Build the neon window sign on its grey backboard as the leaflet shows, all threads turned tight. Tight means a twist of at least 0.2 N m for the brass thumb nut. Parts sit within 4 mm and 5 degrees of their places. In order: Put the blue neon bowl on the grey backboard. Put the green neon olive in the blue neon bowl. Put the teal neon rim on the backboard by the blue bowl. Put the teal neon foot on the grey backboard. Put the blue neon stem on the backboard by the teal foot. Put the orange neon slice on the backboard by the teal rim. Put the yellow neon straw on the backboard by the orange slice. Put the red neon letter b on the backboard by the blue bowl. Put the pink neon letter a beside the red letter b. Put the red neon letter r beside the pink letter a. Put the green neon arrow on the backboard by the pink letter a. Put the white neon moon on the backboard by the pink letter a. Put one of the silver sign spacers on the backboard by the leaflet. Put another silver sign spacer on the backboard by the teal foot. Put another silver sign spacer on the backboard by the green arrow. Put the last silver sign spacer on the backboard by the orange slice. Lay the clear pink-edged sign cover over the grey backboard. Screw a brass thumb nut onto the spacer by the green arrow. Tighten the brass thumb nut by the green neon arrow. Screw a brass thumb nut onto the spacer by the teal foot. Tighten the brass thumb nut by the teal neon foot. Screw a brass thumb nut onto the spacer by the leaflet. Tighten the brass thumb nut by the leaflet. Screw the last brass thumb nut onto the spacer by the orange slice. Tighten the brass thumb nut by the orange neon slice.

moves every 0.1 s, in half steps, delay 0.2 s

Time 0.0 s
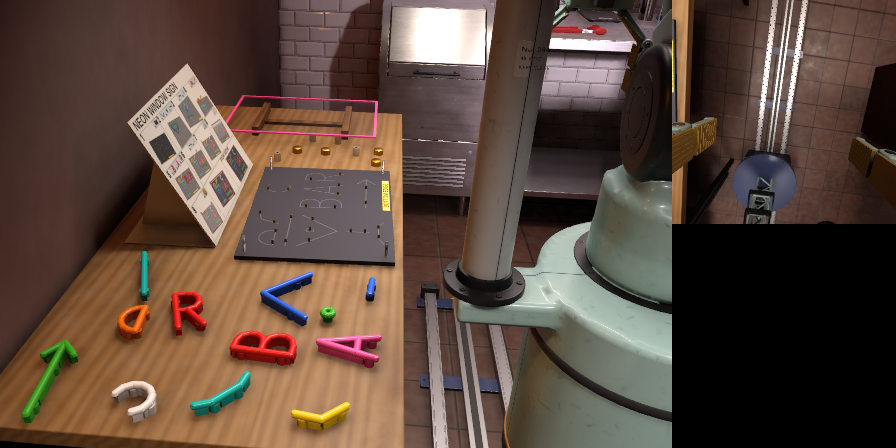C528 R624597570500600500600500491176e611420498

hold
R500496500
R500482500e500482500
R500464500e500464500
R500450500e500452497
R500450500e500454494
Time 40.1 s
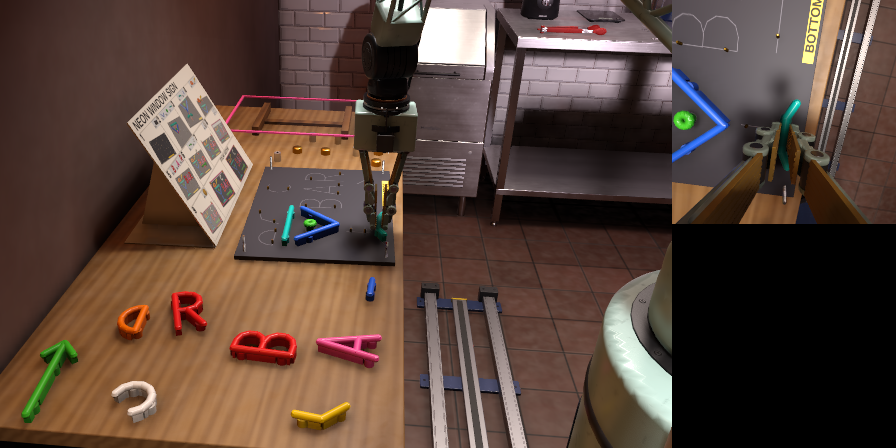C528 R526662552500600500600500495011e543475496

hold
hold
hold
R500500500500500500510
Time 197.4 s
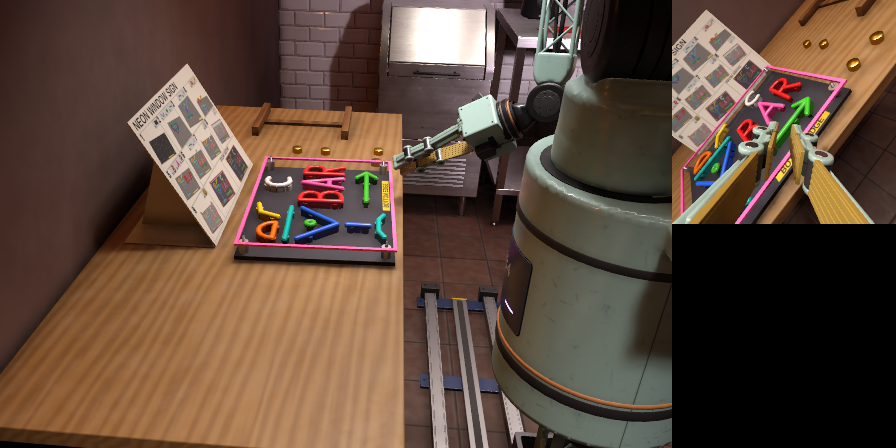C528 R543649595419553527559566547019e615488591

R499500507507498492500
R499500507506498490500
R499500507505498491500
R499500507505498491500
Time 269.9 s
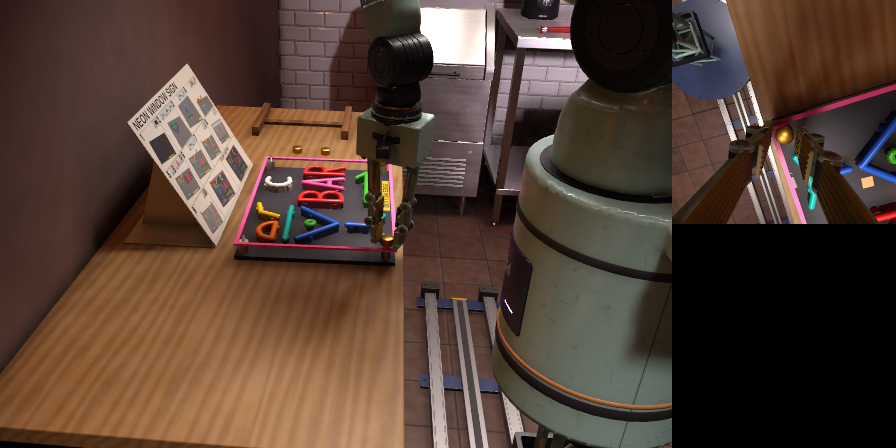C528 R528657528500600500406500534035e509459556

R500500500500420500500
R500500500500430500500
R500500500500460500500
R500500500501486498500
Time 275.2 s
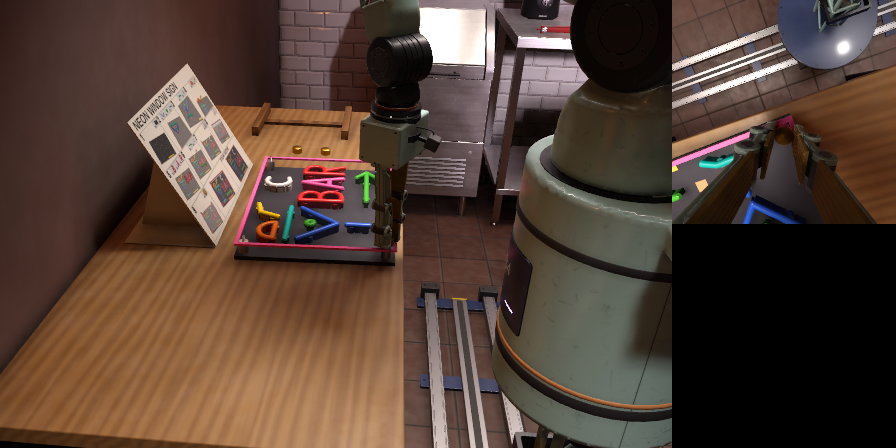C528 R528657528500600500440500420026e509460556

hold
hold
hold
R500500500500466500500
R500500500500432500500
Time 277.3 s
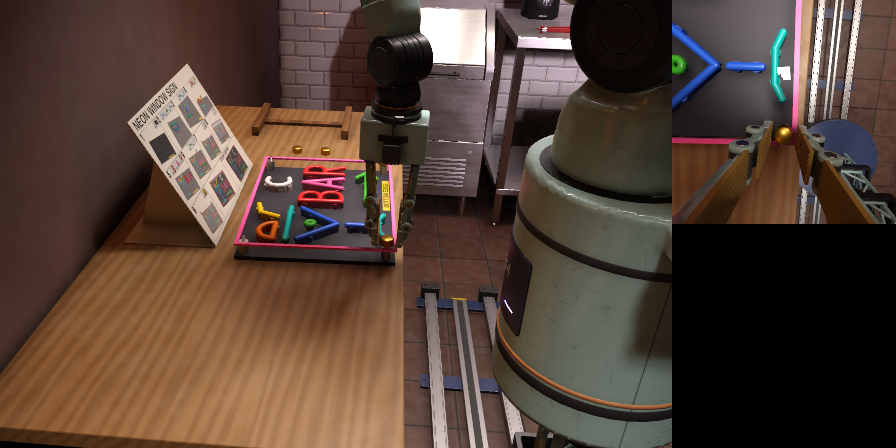C528 R528657528500600500600500498035e510459556

R500500500501420498500
R500500500500420500500
R502500501500418500500
R500500500500418500500
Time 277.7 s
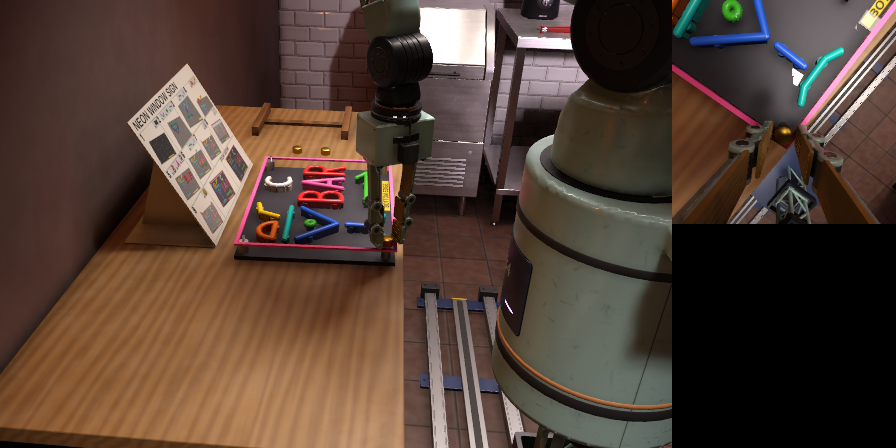C528 R528657528500600500587500549035e509459555

R498500499500420500500
R500500500500420500500
R500500500501420498500
R500500500501418498500
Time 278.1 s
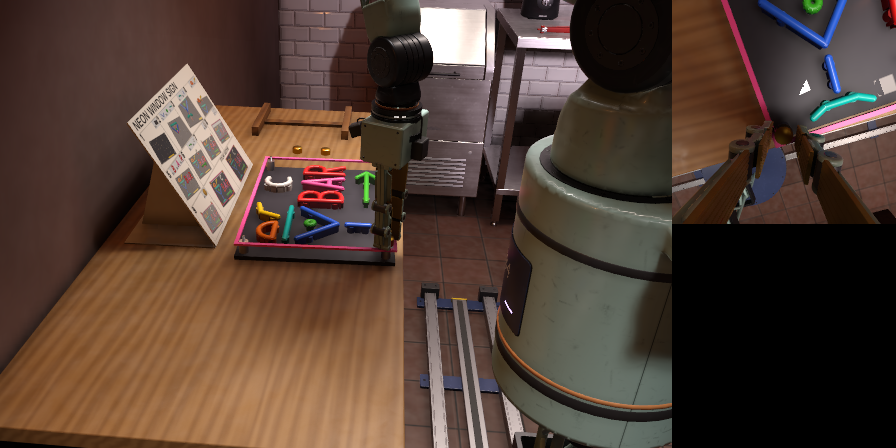C528 R528657528500600500543500590035e510459556

R500500500500418500500
R500500500500420500500
R500500500500420500500
R500500500500418500500
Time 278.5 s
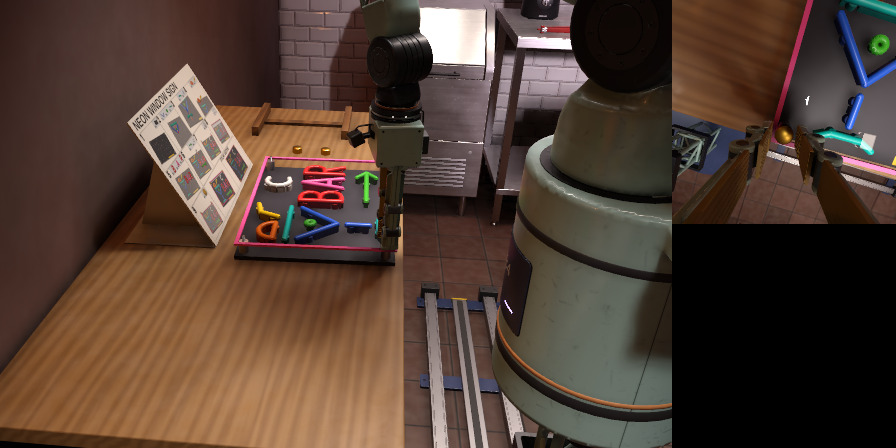C528 R528657528500600500484500599035e509459556

R500500500500418500500
R500500500500418500500
R500500500501420498500
R500498500501420498500
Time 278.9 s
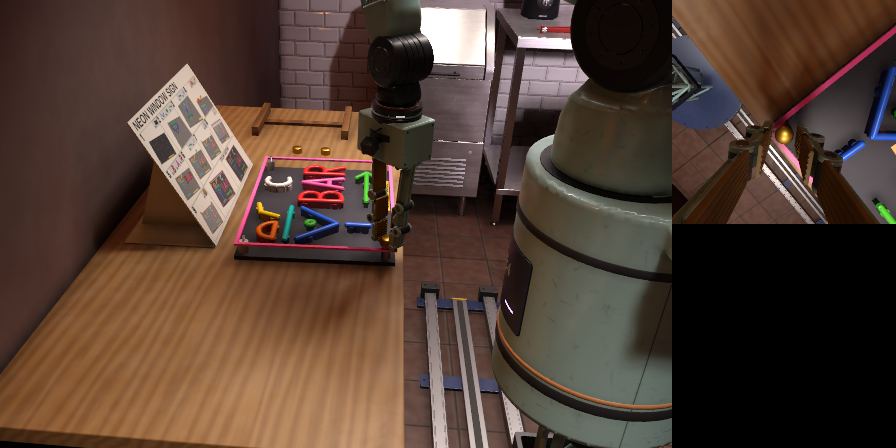C528 R528657528500600500425500566035e510459556

R498500499500418500500
R500500500500418500500
R502500501500420500500
R500500500500430500500
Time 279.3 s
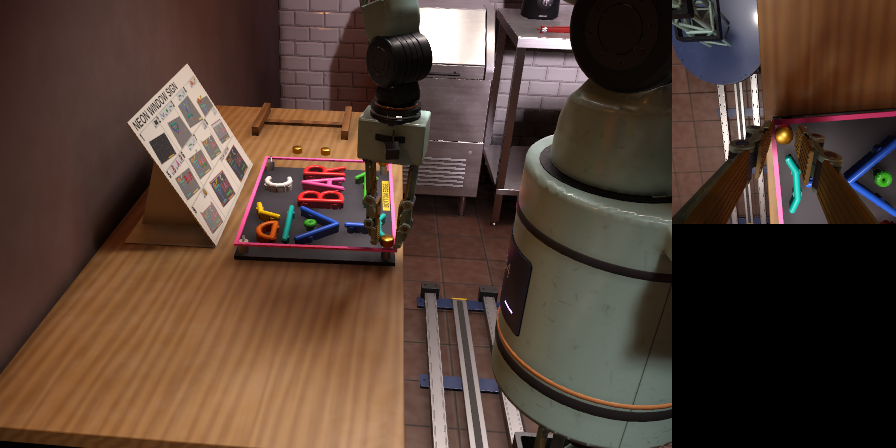C528 R528657528500600500402500519035e509459555

R500500500500460500500
R500500500500488500500
hold
R500500500500502500478
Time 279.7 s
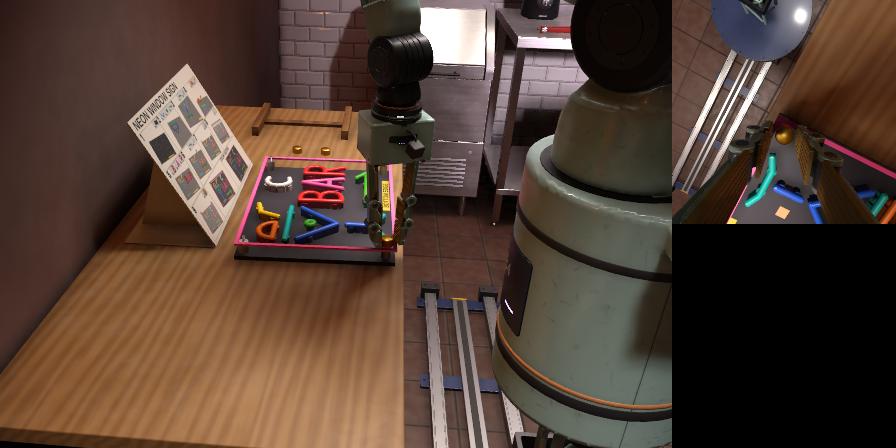C528 R528657528500600500404500471035e509459556

R500500500
R500500500500500500500
hold
hold
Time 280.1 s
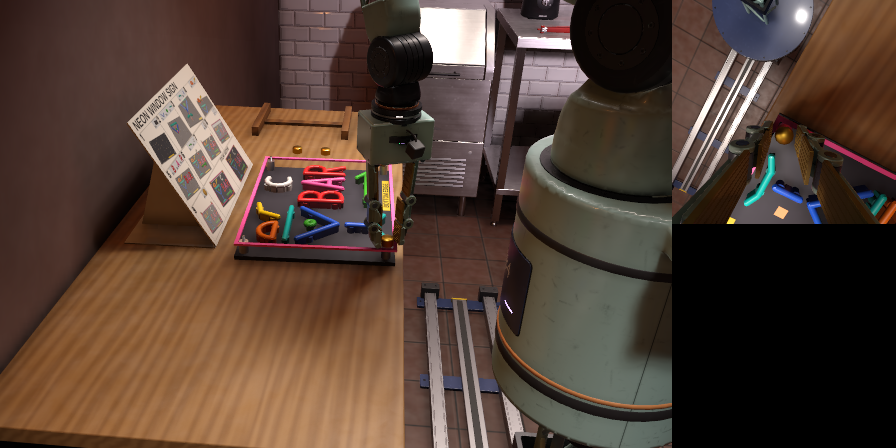C528 R528657528500600500404500471034e509459556

hold
hold
hold
R500500500500534500500
R500500500500568500500
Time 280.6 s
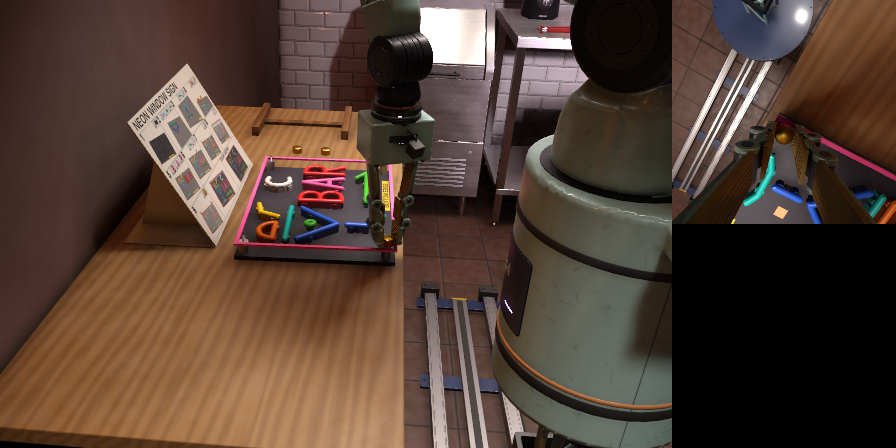C528 R528657528500600500404500471026e509459556

R500500500500582500500
R500500500500582500500
R500500500500582500500
R500500500500580500500
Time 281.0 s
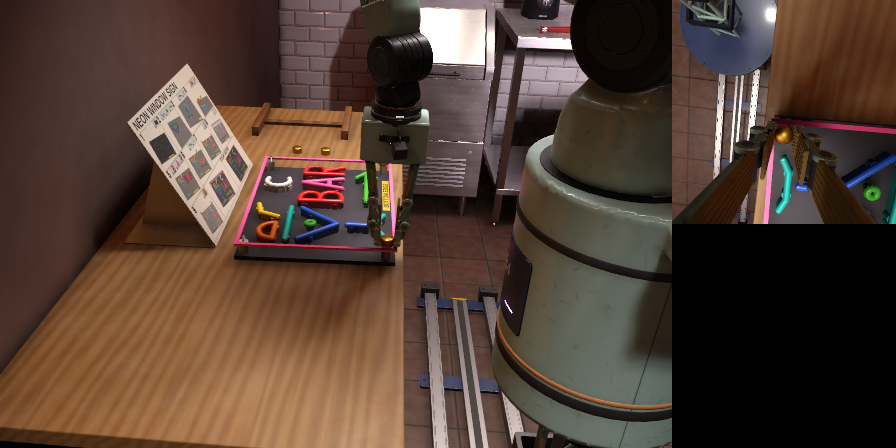C528 R528657528500600500402500518026e509459556

R500500500500580500500
R500500500500582500500
R500500500500582500500
R500500500500582500500
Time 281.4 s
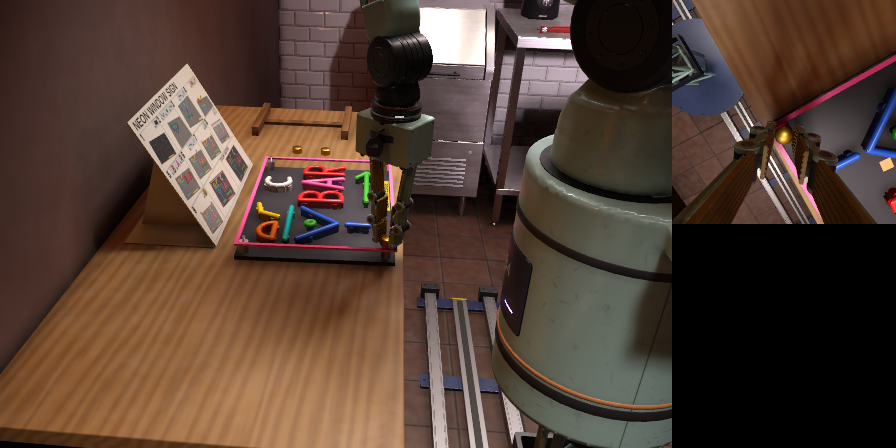C528 R528657528500600500430500571026e509459555

R500500500500580500500
R500500500500580500500
R500500500500582500500
R500500500500582500500
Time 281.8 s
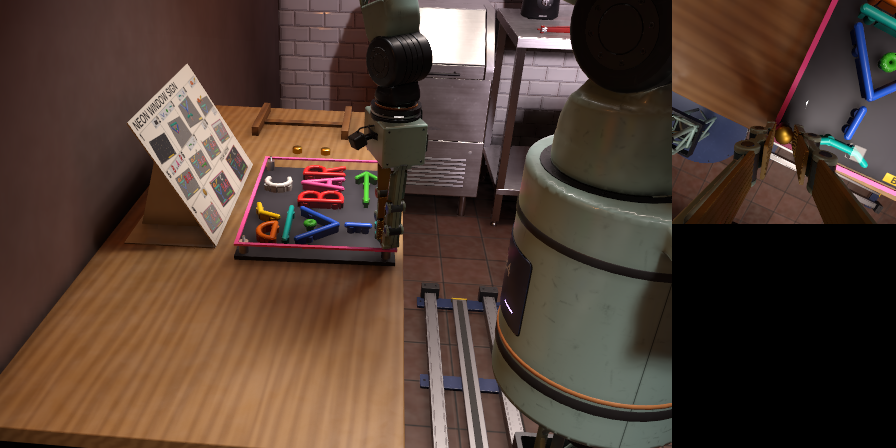C528 R528657528500600500490500600026e509459555

R500500500500580500500
R500500500500580500500
R500500500500582500500
R500500500500582500500
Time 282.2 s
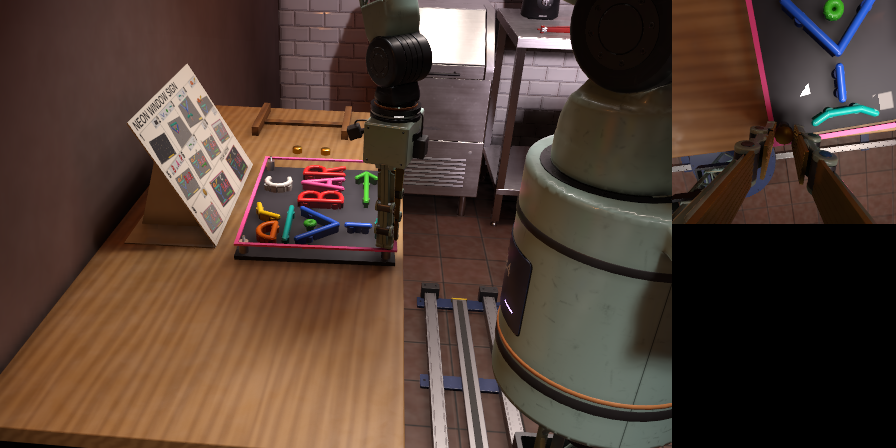C528 R528657528500600500542500591026e509459555

R500500500500582500500
R502500501500582500500
R502500501500580500500
R500500500500580500500
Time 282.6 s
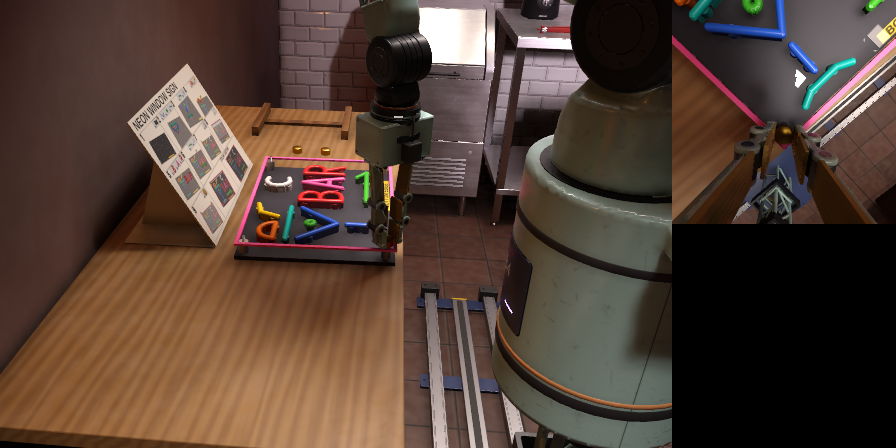C528 R528657528500600500590500543026e509459555

R500500500502582501500
R500500500502582501500
R502500501500580500500
R502500501497582500500
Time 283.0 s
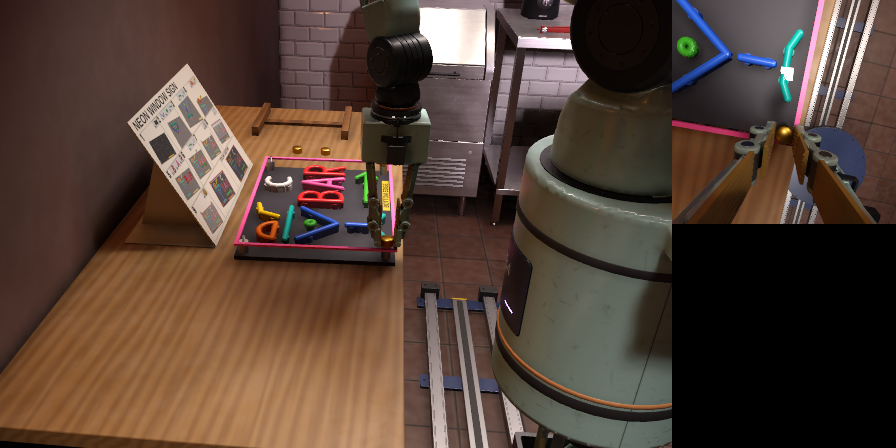C528 R528657528500600501600500491026e509459555

R502500501500582500500
R500498500501580498500
R500498500501582498500
R500498500500582500500
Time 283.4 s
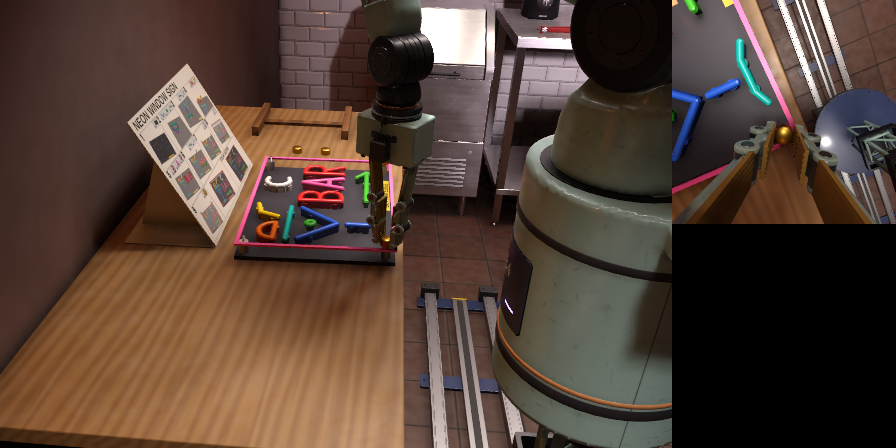C528 R528657528500600500577500436026e510459556

R500498500499580502500
R502498501500580500500
R502498501500582500500
R500498500500582500500
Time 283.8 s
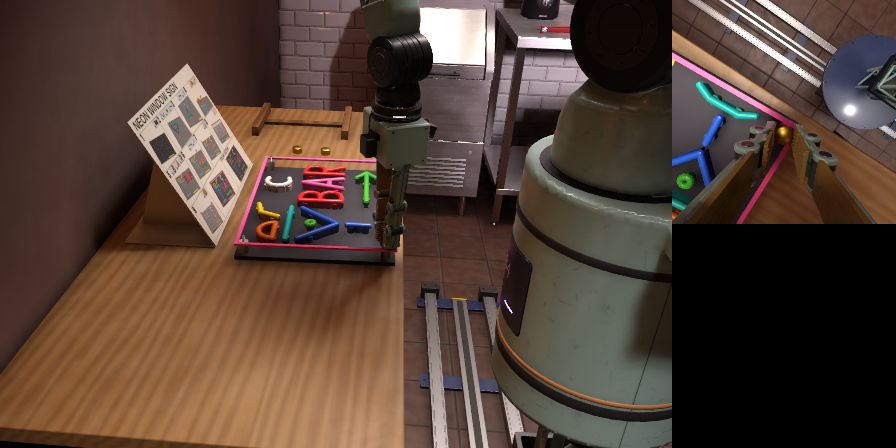C528 R528657528500600500526500404026e509459556

R500498500500582500500
R500498500500580500500
R500498500500580500500
R500498500500572500510
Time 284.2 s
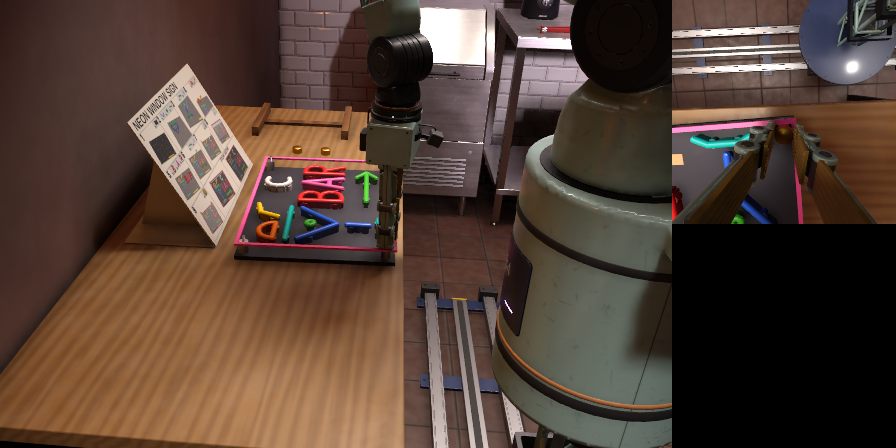C528 R528657528500600500459500409026e509459556

R502498501500542500509
hold
R500500500
hold
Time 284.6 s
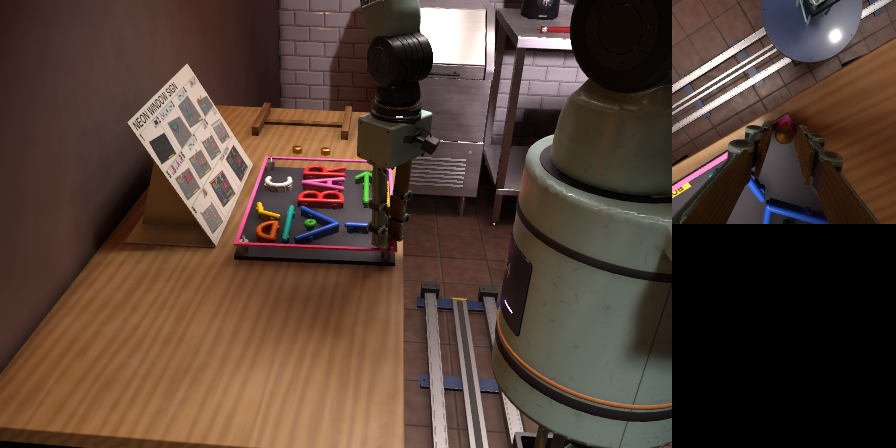C528 R528657528500600500431500428036e509459556

hold
hold
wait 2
R500500500500466500500
R500500500500432500500
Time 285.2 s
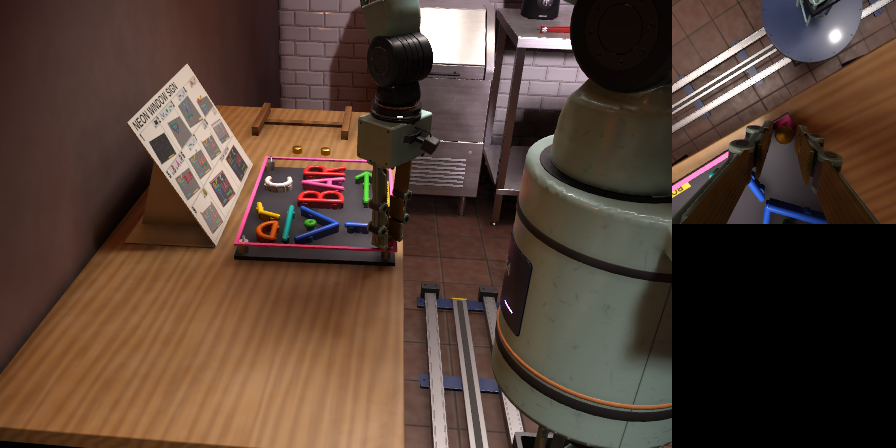C528 R528657528500600500431500427035e509459556

R500500500500418500500
R500500500500418500500
R500500500500420500500
R500500500500418500500
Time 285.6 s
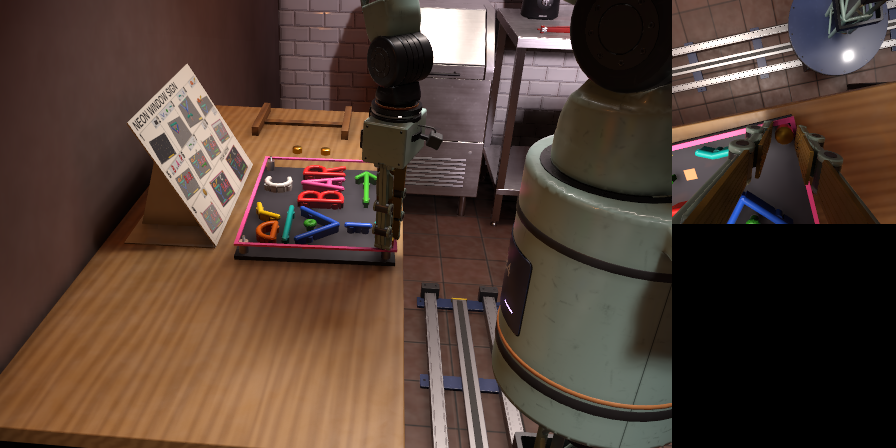C528 R528657528500600500472500404035e510459556

R500500500501418498500
R500500500501420498500
R500500500500420500500
R500500500500418500500
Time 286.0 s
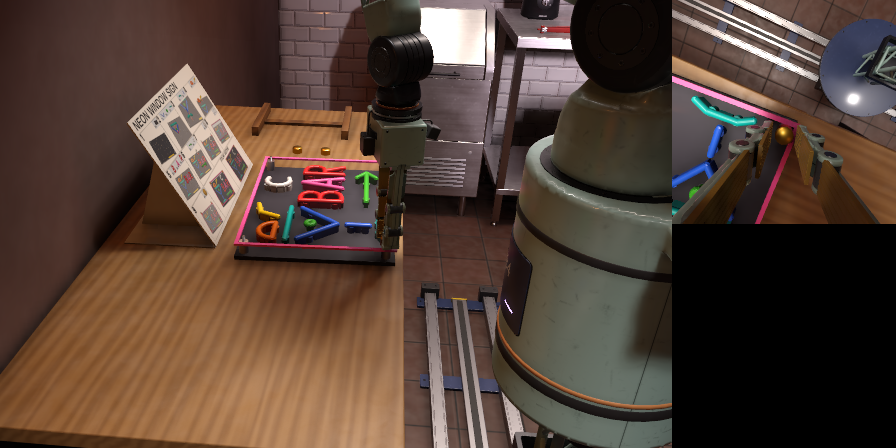C528 R528657528500600500532500405035e509459555

R500500500500418500500
R500500500500418500500
R502500501500420500500
R500500500501420498500
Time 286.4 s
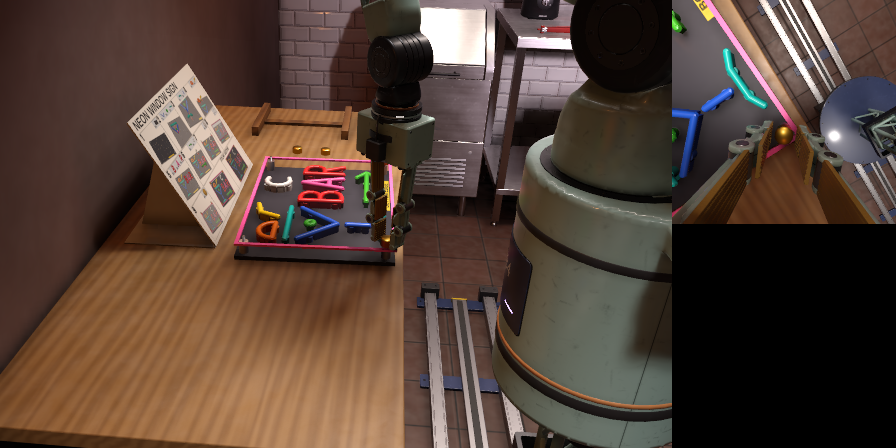C528 R528657528500600500576500435035e509459556

R498500499501418498500
R500500500500418500500
R502500501500418500500
R500500500500420500500
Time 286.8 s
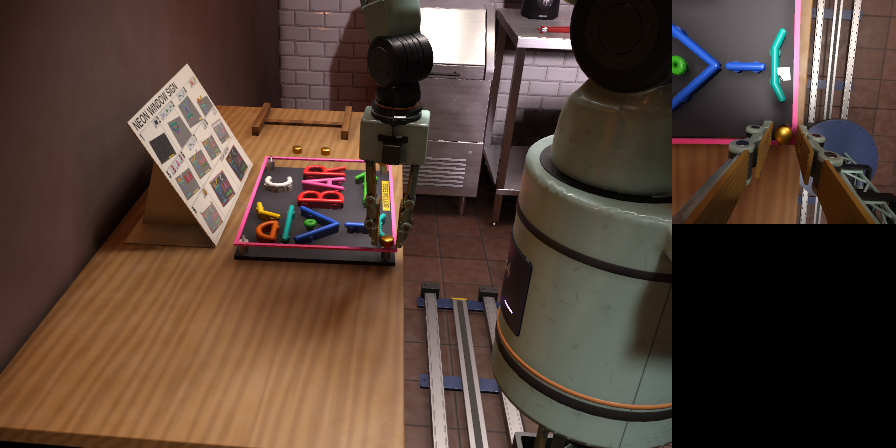C528 R528657528500600500600500498035e509459556

R498500499501420498500
R500500500501418498500
R500500500500418500500
R500500500500420500500
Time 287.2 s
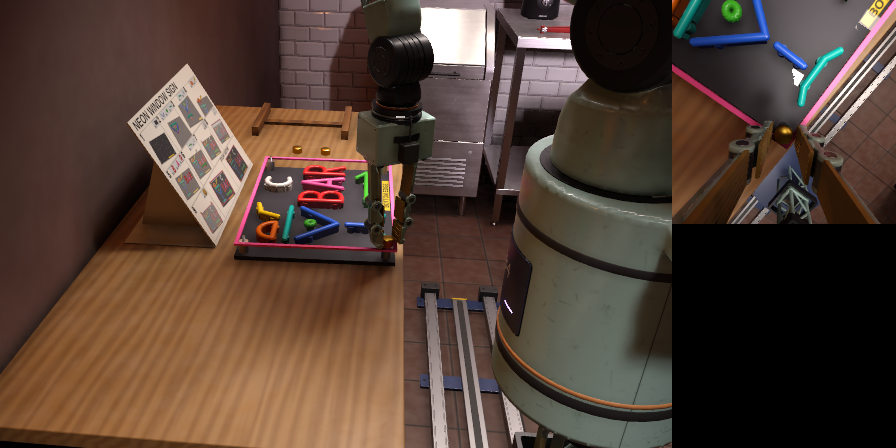C528 R528657528500600500587500549035e509459556

R500500500500420500500
R500500500501420498500
R500500500501418498500
R500500500500418500500
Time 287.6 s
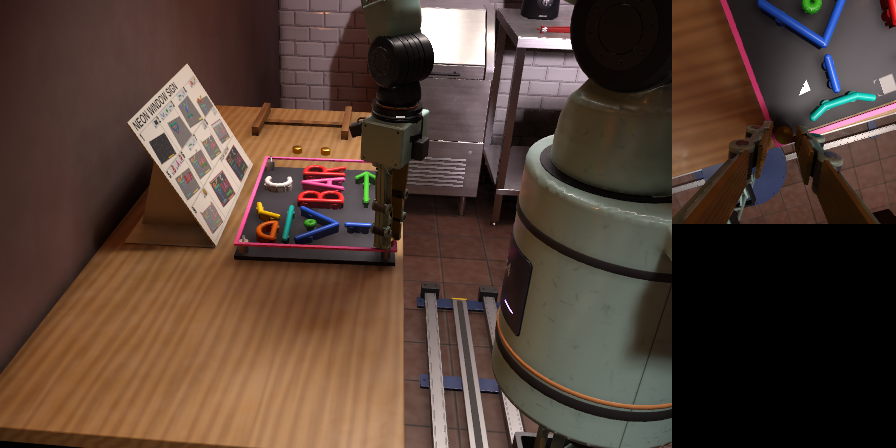C528 R528657528500600500544500590035e510459556

R500500500500418500500
R502500501500420500500
R498500499501420498500
R500500500501420498500
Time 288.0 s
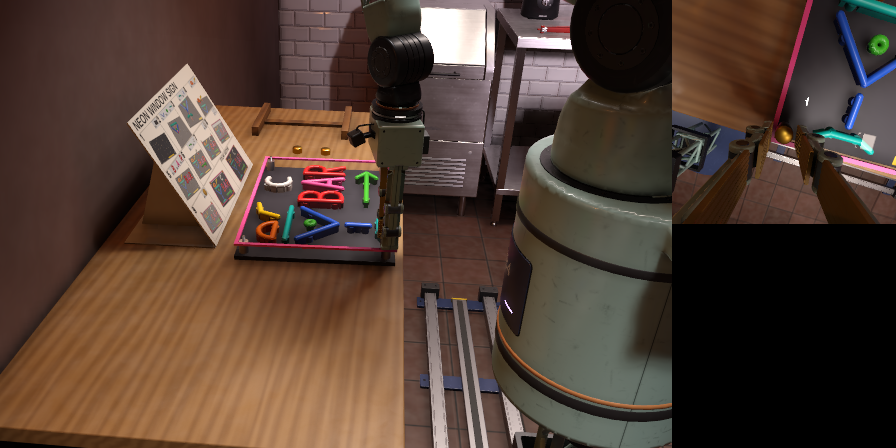C528 R529657528500600500484500599035e510459556

R500500500500418500500
R500500500500418500500
R500500500500420500500
R500500500500420500500
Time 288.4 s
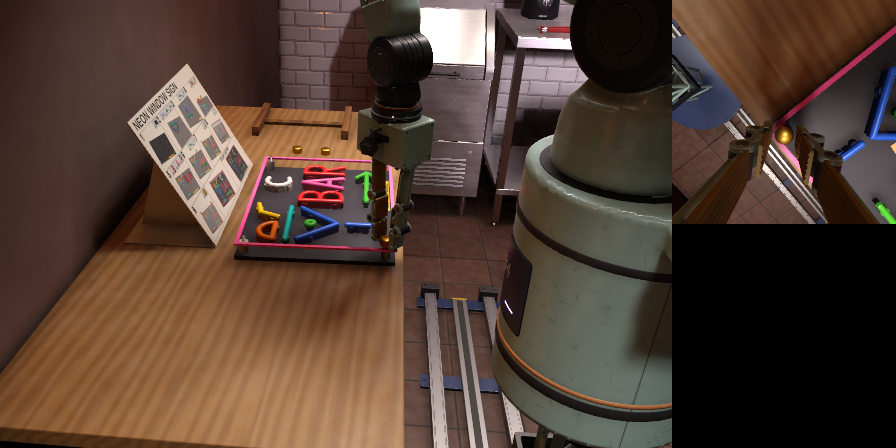C528 R528657528500600500425500566035e510459556

R502500501500418500500
R500500500501418498500
R498500499501418498500
R500500500500430500500
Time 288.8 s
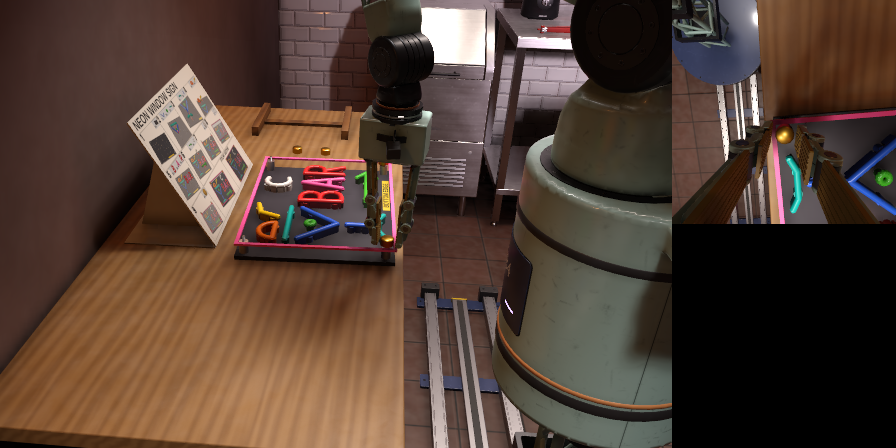C528 R529657528500600500401500512035e510459556

R500500500500460500500
R500500500
hold
R502500501500500500478
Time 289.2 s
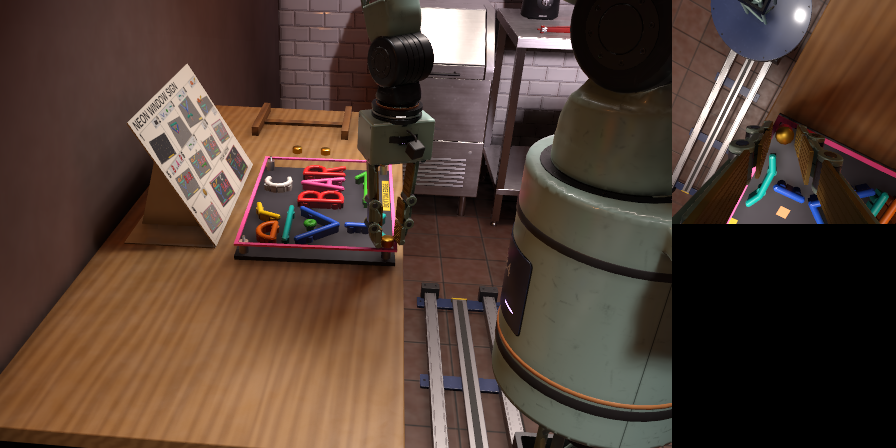C528 R528657528500600500404500472035e509459556

hold
hold
hold
hold
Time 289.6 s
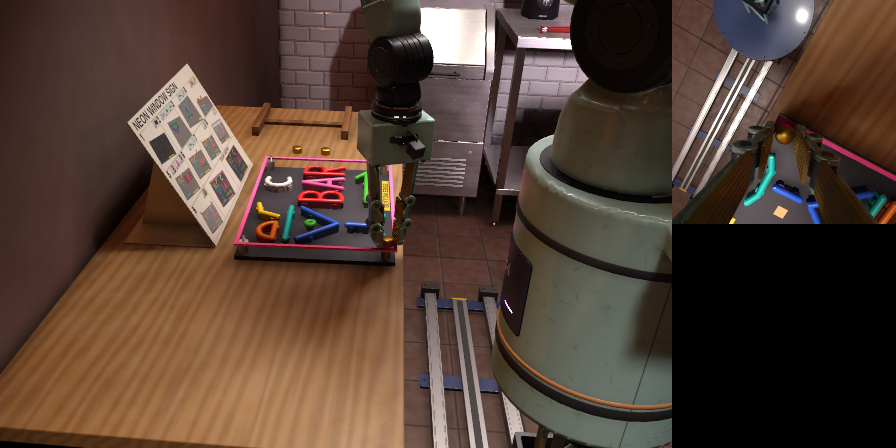C528 R528657528500600500404500471026e509459556

hold
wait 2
R500500500500536500500
R500500500500570500500
R500500500500582500500
